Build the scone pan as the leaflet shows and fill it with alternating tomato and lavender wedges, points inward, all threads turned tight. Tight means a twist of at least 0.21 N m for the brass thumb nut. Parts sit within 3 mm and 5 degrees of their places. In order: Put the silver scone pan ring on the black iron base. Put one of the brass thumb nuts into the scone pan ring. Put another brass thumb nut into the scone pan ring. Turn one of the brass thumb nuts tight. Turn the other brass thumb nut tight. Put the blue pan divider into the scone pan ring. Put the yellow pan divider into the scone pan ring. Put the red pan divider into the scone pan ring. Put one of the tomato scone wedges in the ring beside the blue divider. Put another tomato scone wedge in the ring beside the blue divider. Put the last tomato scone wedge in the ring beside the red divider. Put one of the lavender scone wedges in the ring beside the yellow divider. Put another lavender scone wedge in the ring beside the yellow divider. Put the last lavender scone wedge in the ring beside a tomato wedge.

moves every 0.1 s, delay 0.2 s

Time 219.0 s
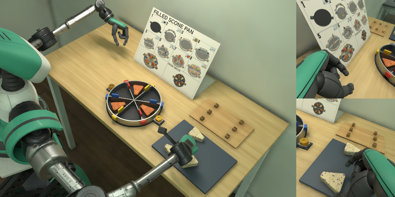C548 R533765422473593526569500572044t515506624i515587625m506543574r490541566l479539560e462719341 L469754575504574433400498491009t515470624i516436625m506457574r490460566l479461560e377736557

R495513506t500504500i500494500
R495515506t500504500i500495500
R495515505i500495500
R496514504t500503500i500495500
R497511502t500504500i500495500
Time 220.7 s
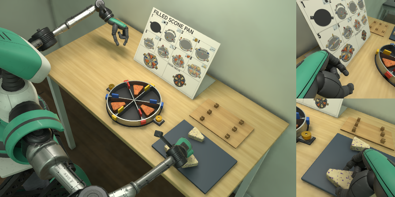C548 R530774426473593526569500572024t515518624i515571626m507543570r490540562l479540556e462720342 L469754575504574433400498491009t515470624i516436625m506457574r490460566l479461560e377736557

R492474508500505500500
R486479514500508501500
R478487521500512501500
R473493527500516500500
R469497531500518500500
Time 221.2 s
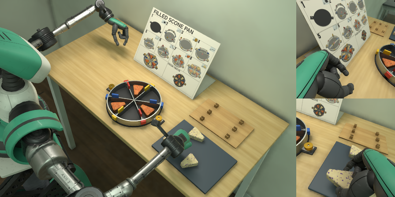C548 R526762430475593528576501565023t515519624i515570625m507543569r490541561l479540556e460718339 L469754575504574433400498491009t515470624i516436625m506457574r490460566l479461560e377736557

R468498532501518500500
R468500532501518500500e509498507
R469500531500519500500
R469498531500519500500
R469499532500519500500
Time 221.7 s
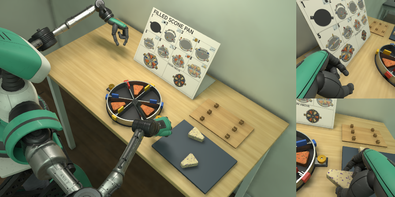C548 R509762447486593535593500537023t515519624i515570625m507543569r490541561l479540556e462717342 L469754575504574433400498491009t515470624i516436625m506457574r490460566l479461560e377736557

R469499532500519500500
R469499532500519500500
R469500532500518500500e531501552
R470501530500517500500
R476505524500514500500
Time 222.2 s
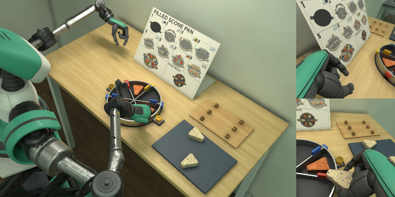C548 R494761462498593538600500506022t515519624i515570625m507543569r490541561l479540556e474719356 L469754575504574433400498491009t515470624i516436625m506457574r490460566l479461560e377736557

R482509518500511500500
R489512510500506501500
R495512504
R498508501499501500500
hold
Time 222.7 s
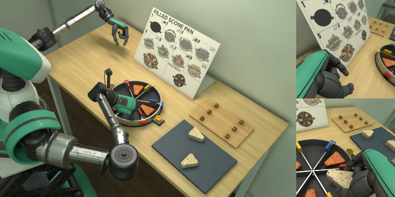C548 R483766474506592538598501482022t515519624i515570625m507543569r490541561l479540556e483722380 L469754575504574433400498491009t515470624i516436625m506457574r490460566l479461560e377736557

R500499500500500500500
hold
R500500499
R501503500
R502506501
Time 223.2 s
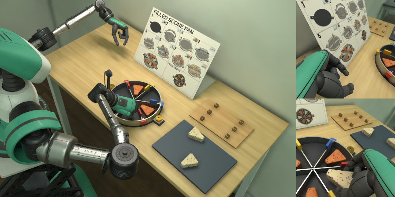C548 R483767474506593537598500482022t515519624i515570625m507543569r490541561l479540556e483723380 L469754575504574433400498491009t515470624i516436625m506457574r490460566l479461560e377736557

R502509501
R501512501
R500513500
R500512500e499502501
R500511500
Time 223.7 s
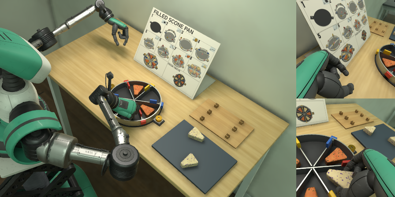C548 R484771475506593537598500482022t515519624i515570625m507543569r490541561l479540556e483724381 L469754575504574433400498491009t515470624i516436625m506457574r490460566l479461560e377736557

R500509500
R499507499
R500503500
R500501500
hold
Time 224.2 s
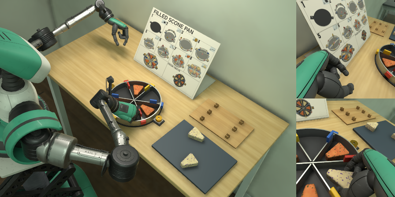C548 R484777475506593537598500482022t515519624i515570625m507543569r490541561l479540556e483726381 L469754575504574433400498491009t515470624i516436625m506457574r490460566l479461560e377736557

hold
R500500499501500500500t500502500i501498500
Rt500499500i500499500
R500499500i500501500
R500498500499500500500t500498500i500502500
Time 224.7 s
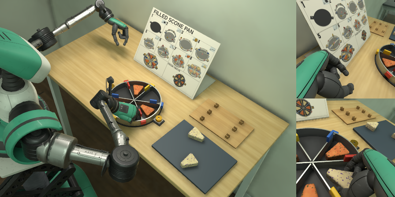C548 R484777475507592538598500482022t515519624i515570625m507543569r490541561l479540556e483726380 L469754575504574433400498491009t515470624i516436625m506457574r490460566l479461560e377736557

R500496500t500498500i500503500
R500493500t500497500i500503500
R499488500t501496500i500506500m500500502r500500502l500500501
R500484500t501498500m500500504l500499502
R500481500r500500502l500499503
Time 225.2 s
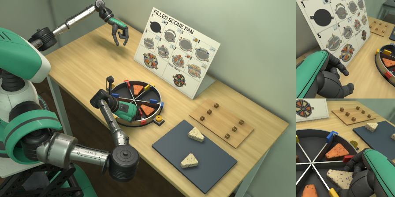C548 R484776475506593537598500482027t514516624i515573626m507543569r490541561l479540556e483726381 L469754575504574433400498491009t515470624i516436625m506457574r490460566l479461560e377736557

R500479500m500500503r500500502
R500479501t500501500e501489502
R500483500r500500502l500500501e501489502
R500490500r500499501
Rr500499501
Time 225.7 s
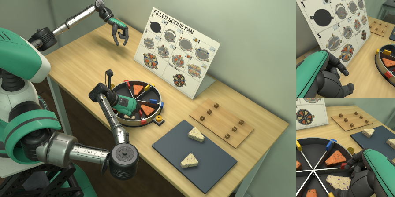C548 R484766475507593537598500482031t515515624i515578626m507543574r490541565l479539559e483722381 L469754575504574433400498491009t515470624i516436625m506457574r490460566l479461560e377736557

R500499500
hold
R501500498t500498500i500503500
R508500491498498500500t500492500i500508500
R517499483497495500500t500487500i500513500
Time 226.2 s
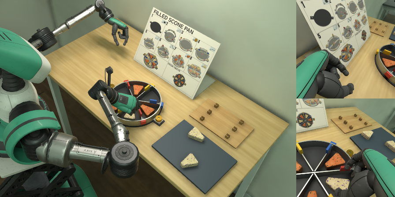C548 R484763475507593537598500482030t515515624i515578626m506543574r490540566l478539559e483720380 L469754575504574433400498491009t515470624i516436625m506457574r490460566l479461560e377736557

R527498474496492499500t500483500i500516500
R533499467495489499500t500487500i500513500
R535499464495488498500
R536498463494488498500i500502500
R537498463494489498500
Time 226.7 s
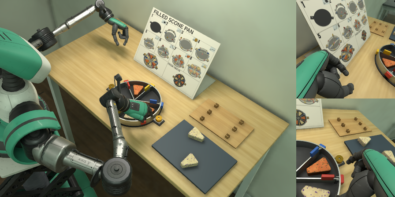C548 R498763460503595530600498498060t515496625i515599626m506543574r490540566l478539559e476719360 L469754575504574433400498491009t515470624i516436625m506457574r490460566l479461560e377736557

R537499463494489498500
R537499463494488497500
R537499463494488497500
R537499463493489497500
R537499464493489496500
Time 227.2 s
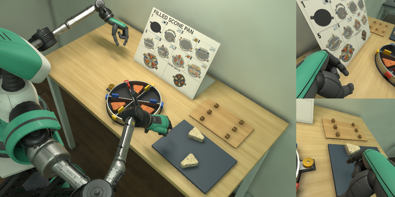C548 R519762440502598519598494520060t515495625i515599626m506543574r490540566l478539559e465718344 L469754575504574433400498491009t515470624i516436625m506457574r490460566l479461560e377736557

R536499464494488496500
R535499464494488496500
R533501466494490496500
R529504471495491497500
R521507479496493498500
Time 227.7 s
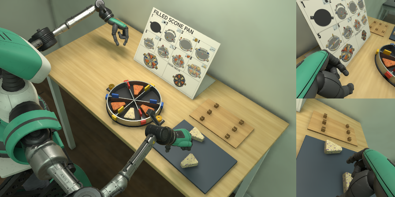C548 R537762422505599509591492540060t515495625i515599626m506543574r490540566l478539559e460717340 L469754575504574433400498491009t515470624i516436625m506457574r490460566l479461560e377736557

R512509487497496498500
R505506494
hold
hold
hold
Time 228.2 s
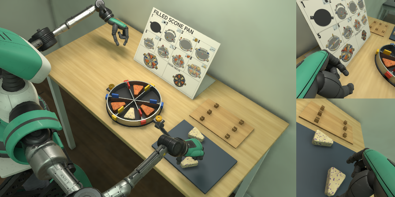C548 R545765414507600504588492548060t515495625i515599626m506543574r490540566l478539559e460718340 L469754575504574433400498491009t515470624i516436625m506457574r490460566l479461560e377736557

R500505500t500504500i500496500
R500510500
R499513501t500504500
R499514501t500504500i500497500
R500515501t500504500i500497500
R500514500t500504500i500497500
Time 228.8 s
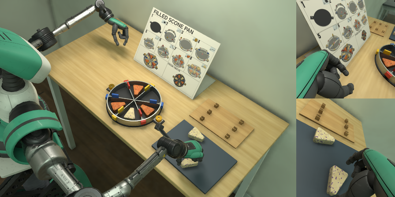C548 R545770414507600504588492548054t515500625i515594626m506543574r490540566l478539559e460718340 L469754575504574433400498491009t515470624i516436625m506457574r490460566l479461560e377736557

R500511500t500504500i500497500e502499501
R499508500t500504500i500497500e502497501
Rt500504500i500497500
Rt500504500i500497500
Ri500497500
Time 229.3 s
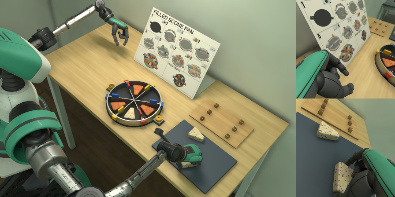C548 R545776414507600504588492548045t515506625i515589626m506543574r490540566l478539559e461718340 L469754575504574433400498491009t515470624i516436625m506457574r490460566l479461560e377736557

Rt500503500i500497500
Rt500499500i500501500
Rt500503500i500498500m500500499r500500499l501500499
Rm500500497r500500497l501500498
Rl501500497
Ri500497500m500500497r500500497
Rr500501498
Rt500503500m500500498l500501499
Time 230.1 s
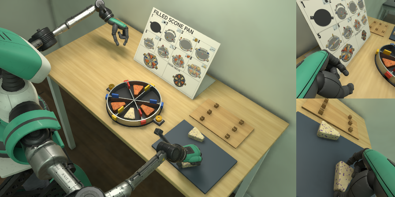C548 R545776414507600504588492548041t515509625i515587626m507543571r490540563l479539557e461718340 L469754575504574433400498491009t515470624i516436625m506457574r490460566l479461560e377736557

Rr500501499
Ri500497500
R500499500t500503500
R500494500
R500487500t500504500
R499479501
R498474504500501500500
R494475514
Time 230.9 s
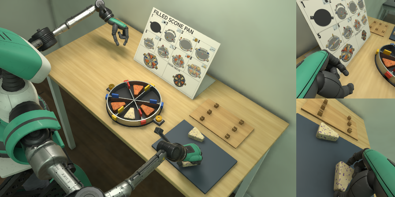C548 R545773414507600504588492547040t515510625i515586626m507543569r490541562l479540556e460718340 L469754575504574433400498491009t515470624i516436625m506457574r490460566l479461560e377736557

R489479525500501500500
R484487536500502500500
R480494544500502500500
R478498548500502500500i501496500
R478499549500502500500
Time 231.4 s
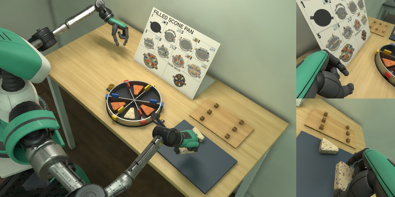C548 R539762427508600504589491545039t515510625i515586626m507543569r490541562l479540556e465717345 L469754575504574433400498491009t515470624i516436625m506457574r490460566l479461560e377736557

R478499550500502500500e522498529
R477498550500503500500
R477498549500503500500
R477499549500502500500
R478499549500502500500
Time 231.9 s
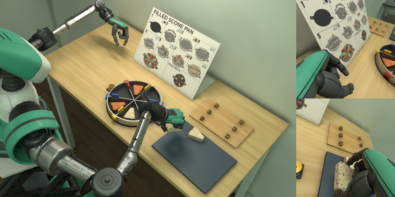C548 R528762451508600504591491541039t515510625i516585625m507543569r490541562l479540556e474717357 L469754575504574433400498491009t515470624i516436625m506457574r490460566l479461560e377736557

R477499550500502500500e516497546
R477499550500502500500e513496548
R478498549501502500500e509498548
R478499548501503500500e505500549
R478501546t501504500e502500549
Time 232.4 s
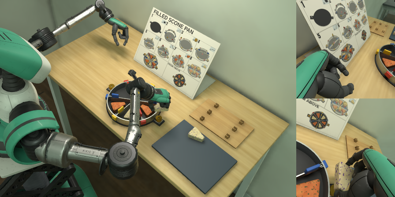C548 R515762480507600503593492537038t515510625i516585626m507543569r490541562l479540556e484716385 L469754575504574433400498491009t515470624i516436625m506457574r490460566l479461560e377736557

R481505539500502500500e499502541
R487509529e498504531
R493511516
R497512506
R499506501
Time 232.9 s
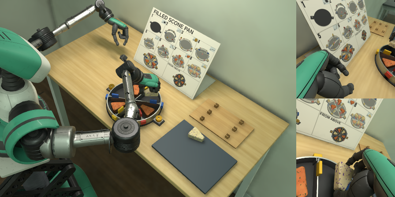C548 R505764501507600503594492534038t516511625i516585626m507543569r490541562l479540556e484718405 L469754575504574433400498491009t515470624i516436625m506457574r490460566l479461560e377736557

R499502499
hold
hold
R500502500
R500506500
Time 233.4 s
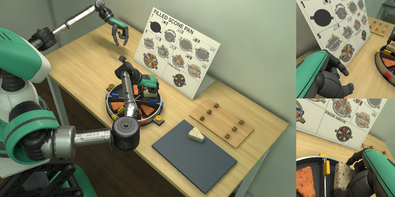C548 R505767502507600503594492534038t516511625i516585626m507543569r490541562l479540556e484719405 L469754575504574433400498491009t515470624i516436625m506457574r490460566l479461560e377736557

R500508499i500496500
R499509499
R499511499
R499512499
R500511499
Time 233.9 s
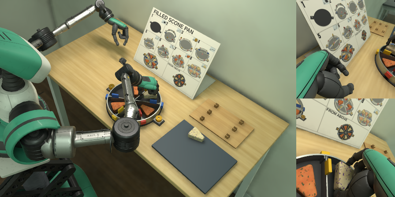C548 R505771501507600503594492534037t516511625i515584626m507543569r490541562l479540556e484720405 L469754575504574433400498491009t515470624i516436625m506457574r490460566l479461560e377736557

R500509500
R500508500
R500506500
R500504500
R499502500
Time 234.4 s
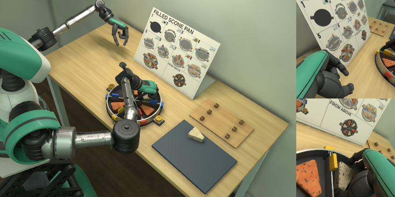C548 R505776501507600503594492534037t516511625i515584626m507543569r490541562l479540556e484723405 L469754575504574433400498491009t515470624i516436625m506457574r490460566l479461560e377736557

hold
hold
R500500500
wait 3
R500500499501500501500t500502500i500498500
R500500499502500501500t500499500i500500501
R500500500500500500500i500501500
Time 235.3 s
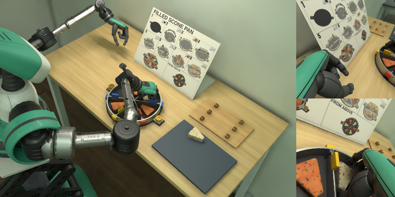C548 R505778501507600504594492534037t516511625i515584625m507543569r490541562l479540556e484724405 L469754575504574433400498491009t515470624i516436625m506457574r490460566l479461560e377736557

R500499500t500498500i500502500
R500496500499500500500t500498500i500502499e500494503
R500493500t500497500i500503500
R500488500t500496500i500503500
R499484500
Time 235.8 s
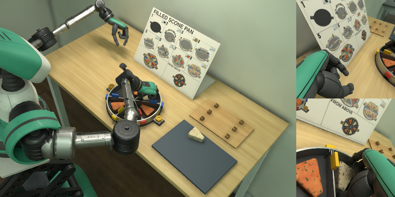C548 R505777501506600504594493534041t516509625i515586625m507543569r490541562l479540556e484722405 L469754575504574433400498491009t515470624i516436625m506457574r490460566l479461560e377736557

R500480500m500500502r500500502l500500502
R500478500m500500504l500499503
R500480499t499499500m500500504r500500502
R500483500m500500503r500500502l500499502
R500490500
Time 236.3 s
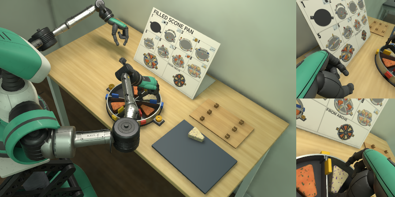C548 R505769501506600504594493534045t516505625i515589626m507543571r490541563l479540557e484719405 L469754575504574433400498491009t515470624i516436625m506457574r490460566l479461560e377736557

Rr500500502
hold
hold
R507499492497498499500t500499500
R516498483494496498500t500503500i500496500m500500499r500500499l501500499e502493488
R524498475492494497500t500501500i500499500m500500501r500499500l501500500e502492482
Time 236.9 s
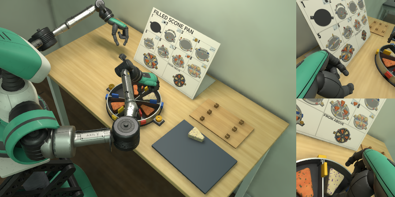C548 R505764501507600503594493534046t515505625i515589626m507543574r490541566l478539559e484718404 L469754575504574433400498491009t515470624i516436625m506457574r490460566l479461560e377736557

R530499470490493496500i500498500e501494479
R532498467489491496500t500503500i500497500m500500499r500500499l500500499e500494476
R533499465488491496500t500499500i500499500m500501500r499500500l500500501e500495476
R534499464489491495500t500503500i500497500m500500498r500500499l500500499e500496478
R534499465489491495500t500500499i500502500m500500501r500500501l500500501
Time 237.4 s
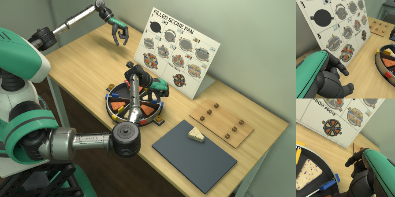C548 R518763487513599489589494546043t515506625i515586626m507543574r490540566l479539559e485715395 L469754575504574433400498491009t515470624i516436625m506457574r490460566l479461560e377736557

R533497465489491495500
R533498464490491495500t500499500
R533499464490490494500
R532500465490490494500e496497481
R530502468491491495500e496496484
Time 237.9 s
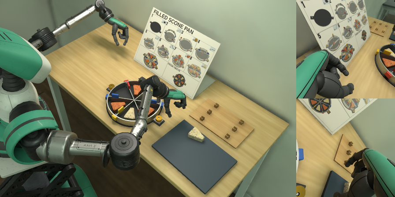C548 R537762468525593472579497561043t515507624i515587626m507543574r490540566l479539560e484713383 L469754575504574433400498491009t515470624i516436625m506457574r490460566l479461560e377736557

R526503472493493495500
R518507479495495496500
R511508487497496497500
R505505495
hold
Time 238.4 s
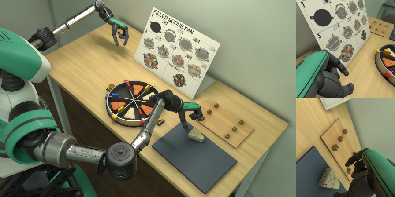C548 R552764451538585463569500572043t515507625i515587626m507543574r490540566l479539560e482713374 L469754575504574433400498491009t515470624i516436625m506457574r490460566l479461560e377736557

R500499500
hold
R500500499t500502500i500498500
R501504499t500504500i500496500
R502509498t500504500i500496500
R503513498t500504500i500496500
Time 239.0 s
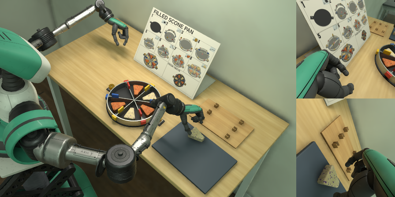C548 R554765450540584463568500574043t515507625i515587626m507543574r490540566l479539560e482714373 L469754575504574433400498491009t515470624i516436625m506457574r490460566l479461560e377736557

R503515498t500503500i500495500
R502515498t500503500
R502514498500501500500t500503500i500495500
R501511499t500503500i500495500
R500508500t500504500i500495500
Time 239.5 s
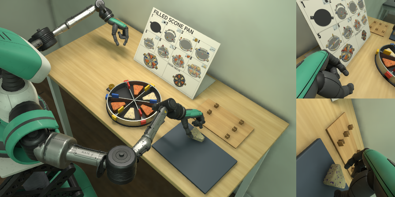C548 R555772449540584463568500574034t515513625i515579626m507543574r490540566l479539560e482717374 L469754575504574433400498491009t515470624i516436625m506457574r490460566l479461560e377736557

Rt500504500i500494500
Rt500504500i500494500
Rt500504500i500494500
Rt500501500i500498500
Rt500504499i500496499m500500498r500500498l500500499
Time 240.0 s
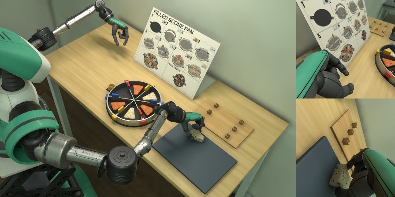C548 R556776449540584463568500573025t515517625i515572626m507543574r490540566l479539560e482718374 L469754575504574433400498491009t515470624i516436625m506457574r490460566l479461560e377736557

Rm500500497r500500497l500500498
Rt500506499i500494499m500500497l501500497
R500494500m500500497r500500497
R500488500r500501498l500501498
R499480501m500500498
R496475502
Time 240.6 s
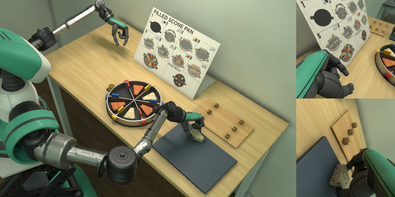C548 R556774449540584463568500573023t515519624i515570626m507543570r490540562l479539557e482717374 L469754575504574433400498491009t515470624i516436625m506457574r490460566l479461560e377736557

R489474507e500488500
R480478514e501489504
R470486522e502493508
R463493528500499500500e503496512
R458498530e504497516
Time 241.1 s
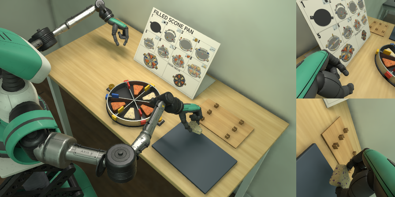C548 R551764452540584463568500573022t515519624i515569626m507543569r490541562l478540556e482713374 L469754575504574433400498491009t515470624i516436625m506457574r490460566l479461560e377736557

R457499531e504497519
R457499531
R457498531
R456500531
R457499532e502496533
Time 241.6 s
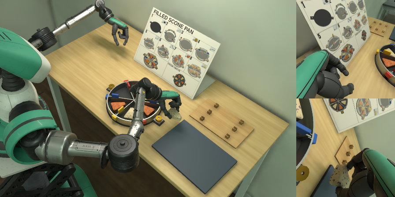C548 R527762470540584464568500574022t515519624i515569626m507543569r490541562l478540556e484712385 L469754575504574433400498491009t515470624i516436625m506457574r490460566l479461560e377736557

R457499532500499500500
R457498531
R456499531
R457499531e495499539
R457499531499499501500e492497540
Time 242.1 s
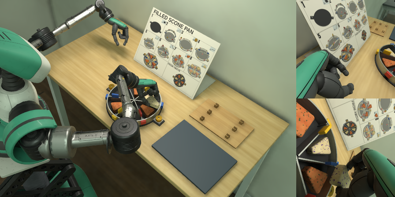C548 R506762485541584464567500574021t515520624i515569626m507543569r490541562l478540556e484711400 L469754575504574433400498491009t515470624i516436625m506457574r490460566l479461560e377736557

R457499531e489499541
R457499531e487501539
R460501529501500500500e485502538
R467504523
R476509517
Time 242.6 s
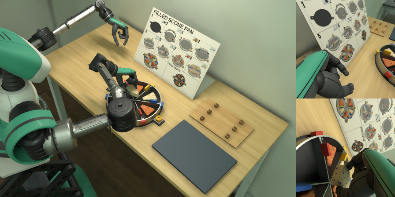C548 R482761502540584463566501575021t515520624i515569626m507543569r490541562l478540556e479711422 L469754575504574433400498491009t515470624i516436625m506457574r490460566l479461560e377736557

R486512510500499500500
R494512504
R498507501
hold
hold
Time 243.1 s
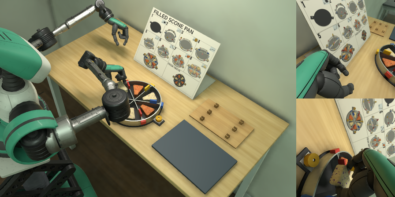C548 R471766510540584464566501575021t515520624i515569626m507543569r490541562l478540556e474714433 L469754575504574433400498491009t515470624i516436625m506457574r490460566l479461560e377736557

hold
R500502499
R501505499500499500500
R501508498t499504500i501496499
R501510498500499500500
R501511499500499500500
